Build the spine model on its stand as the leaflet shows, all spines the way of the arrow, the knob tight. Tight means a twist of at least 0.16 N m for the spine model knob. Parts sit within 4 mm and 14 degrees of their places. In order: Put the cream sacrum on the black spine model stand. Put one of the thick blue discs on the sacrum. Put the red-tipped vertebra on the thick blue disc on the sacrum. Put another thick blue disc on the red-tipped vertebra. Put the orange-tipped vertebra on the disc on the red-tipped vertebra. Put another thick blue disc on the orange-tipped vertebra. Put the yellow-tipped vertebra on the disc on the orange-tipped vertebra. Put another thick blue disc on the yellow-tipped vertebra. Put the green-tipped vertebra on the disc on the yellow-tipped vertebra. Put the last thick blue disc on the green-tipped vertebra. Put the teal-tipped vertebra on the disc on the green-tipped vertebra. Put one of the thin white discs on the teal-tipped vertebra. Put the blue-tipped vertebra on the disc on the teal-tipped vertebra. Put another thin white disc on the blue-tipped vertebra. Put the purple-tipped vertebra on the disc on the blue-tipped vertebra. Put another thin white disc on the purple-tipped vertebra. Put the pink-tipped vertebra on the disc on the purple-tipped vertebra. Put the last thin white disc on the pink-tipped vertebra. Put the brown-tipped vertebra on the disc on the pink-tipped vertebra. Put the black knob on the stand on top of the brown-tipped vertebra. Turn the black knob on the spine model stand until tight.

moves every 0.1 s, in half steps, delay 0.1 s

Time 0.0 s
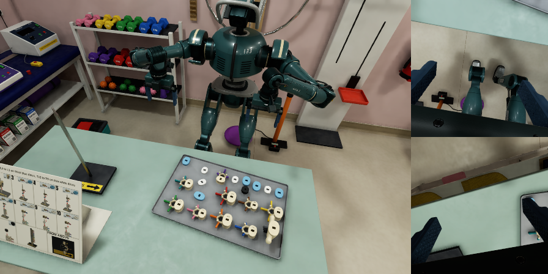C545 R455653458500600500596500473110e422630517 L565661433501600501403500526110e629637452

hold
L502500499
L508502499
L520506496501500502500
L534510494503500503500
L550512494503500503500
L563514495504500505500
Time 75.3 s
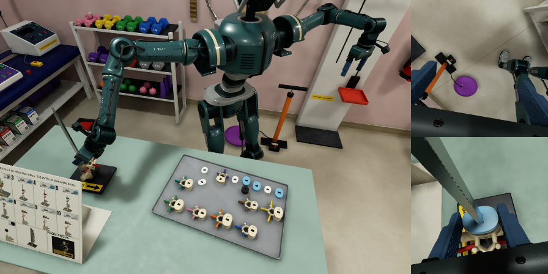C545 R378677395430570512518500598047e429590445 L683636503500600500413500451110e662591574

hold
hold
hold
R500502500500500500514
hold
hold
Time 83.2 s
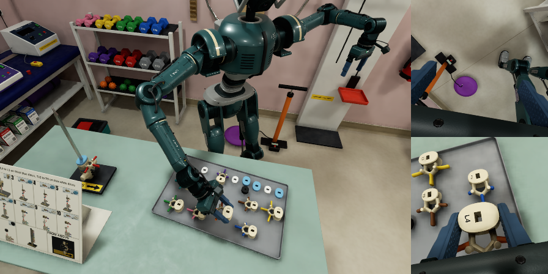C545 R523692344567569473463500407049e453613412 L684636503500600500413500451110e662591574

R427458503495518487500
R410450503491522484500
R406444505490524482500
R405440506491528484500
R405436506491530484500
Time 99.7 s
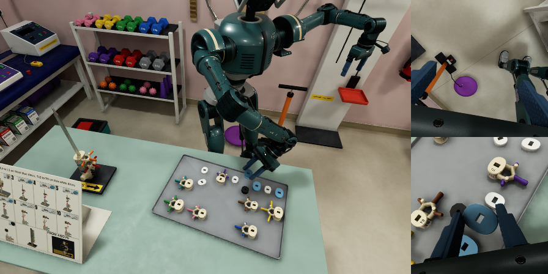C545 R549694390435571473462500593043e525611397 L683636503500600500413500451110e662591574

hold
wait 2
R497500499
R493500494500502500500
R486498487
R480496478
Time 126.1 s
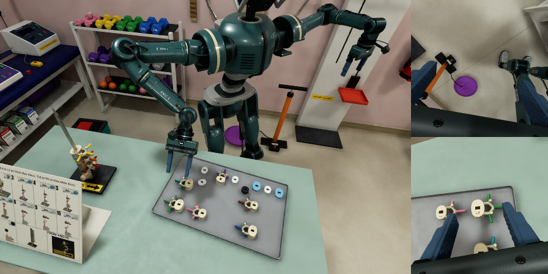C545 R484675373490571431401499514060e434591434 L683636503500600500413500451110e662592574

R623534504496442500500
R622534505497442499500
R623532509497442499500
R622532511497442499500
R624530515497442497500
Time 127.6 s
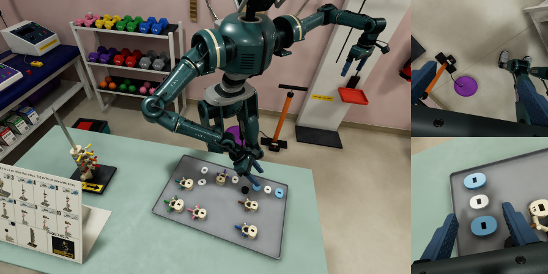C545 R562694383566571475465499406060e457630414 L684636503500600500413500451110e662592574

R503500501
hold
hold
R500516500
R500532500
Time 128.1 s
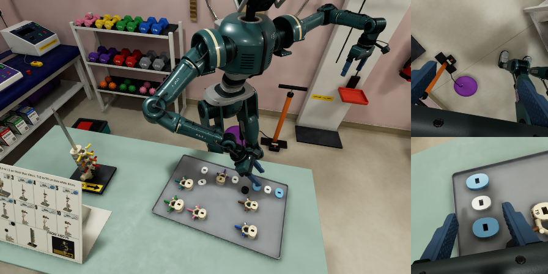C545 R562694383566571475465499406060e457630414 L684636503500600500413500451110e662592574

R500542500
R499542498
R500538500
R498534501e510508498
R498530501e511504495
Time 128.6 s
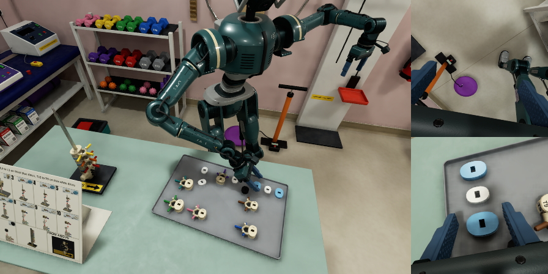C545 R562705384566571475466499406060e460635415 L683636503500600500413500451110e662592574

R500526500e511504495
R501518502e506504498
R500506500
hold
R500500500500500500495
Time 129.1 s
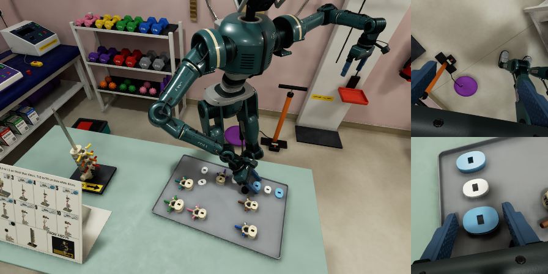C545 R562709384566571475465499406060e461636414 L683636503500600500413500451110e662592574

hold
R500500500500500500495
hold
R500500500500500500495
hold
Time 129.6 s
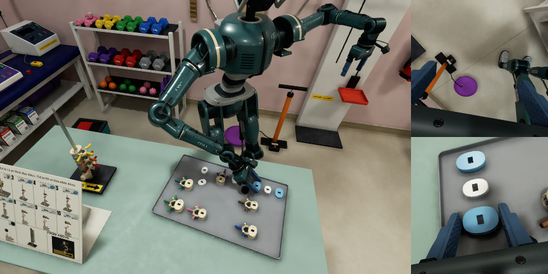C545 R562709384566571475465499406047e461636414 L683636503500600500413500451110e662592574

R500500500500500500495
hold
R500496500500500500495
R500482500
R499466498
R499450498
R500444500
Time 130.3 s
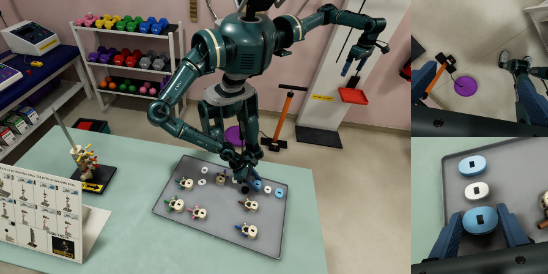C545 R562704383566571475465499406047e459632413 L683636503500600500413500451110e662592574

R500448500
R501460502
R500478500
R502492499
hold
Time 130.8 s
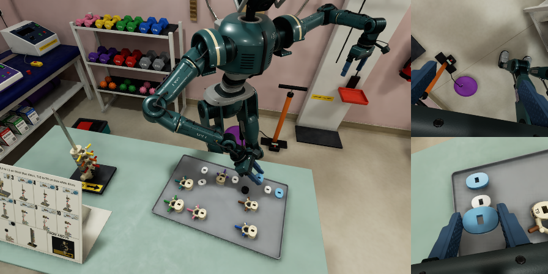C545 R562694383566571475465499406047e457628413 L683636503500600500413500451110e662592574

hold
R500500500
R496500495500502500500
R482502484500508500500
R465504469500516500500
R446504455500524500500
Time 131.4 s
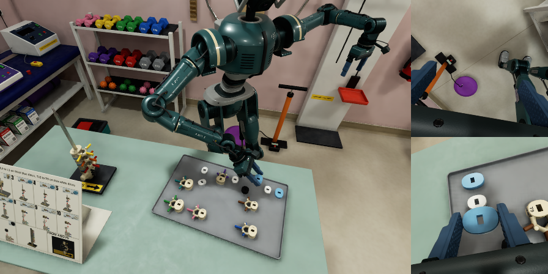C545 R558694380564571471460499408047e456627414 L684636503500600500413500451110e662592574

R431504445500530500500
R416504436500534500500
R407500433500538500500
R393496432500542500500
R382490433500548500500
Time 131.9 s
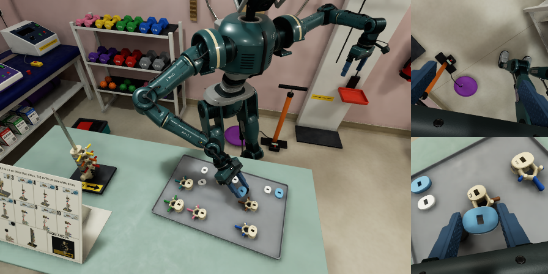C545 R536694364552571453433499425047e447622420 L683636503500600500413500451110e662592574

R369484432500552500500e464452524
R350476433501560502500e463442526
R320462433499572503500e460432534
R279442439500588500500
R248418453500600500500
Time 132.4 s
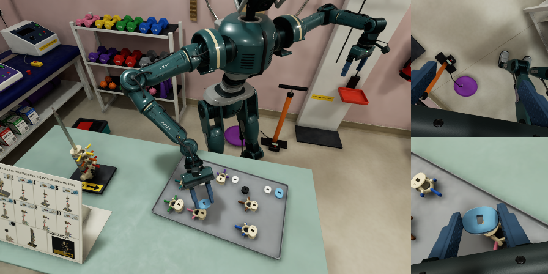C545 R491685348516571431403499477047e437606429 L684636503500600500413500451110e662591574

R231396479500610500500e462412568
R233378511498614501500
R247364544500614500500
R278360570501608502500e485440567
R319366585503598501500e490456559
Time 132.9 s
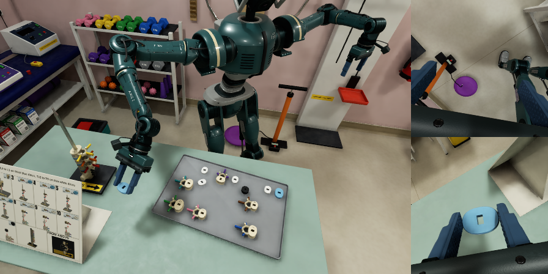C545 R425653353451570448427500569047e430585447 L683636503500600500413500451110e662592574

R354376590502586499500e494468548
R383388593502576499500e497472540
R406398592502568499500
R425406588502560499500
R442416583502552499500
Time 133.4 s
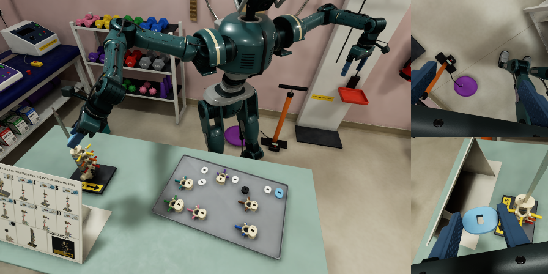C545 R395623378430570490486501599047e429577458 L683636503500600500413500451110e662592574

R456426575502546499500
R468440563500538500500
R479454548501528502500
R487470531503518501500
R495486515502510499500
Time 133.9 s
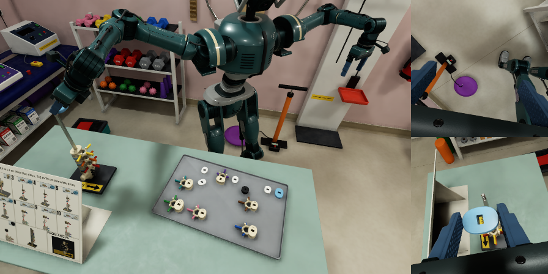C545 R388609392430570511516501599047e430573461 L683636503500600500413500451110e662591574

hold
hold
R482502503
R466502506
R456502508
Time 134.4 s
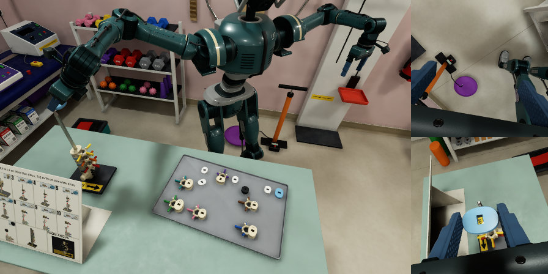C545 R384608394431571513519500598047e430572461 L684636503500600500413500451110e662591574

R459504506
R476508504
R491510499
R500512500
R500514500
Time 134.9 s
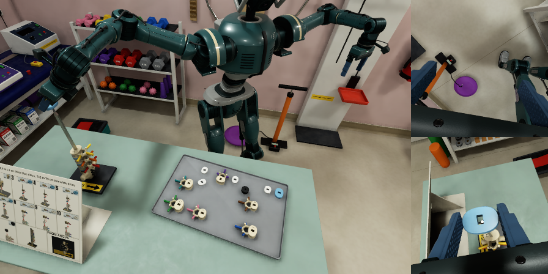C545 R378610395430571513519500598047e430573462 L683636503500600500413500451110e662591574

R500518500
R500522500
R502526499
R502526499
R500528500
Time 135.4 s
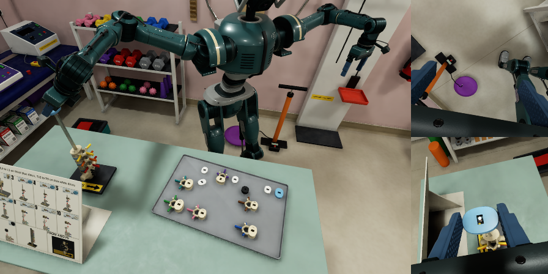C545 R378616395430570513519500598047e429574462 L683636503500600500413500451110e662592574

R500532500
R500550500
R500568500
R500586500
R500594500
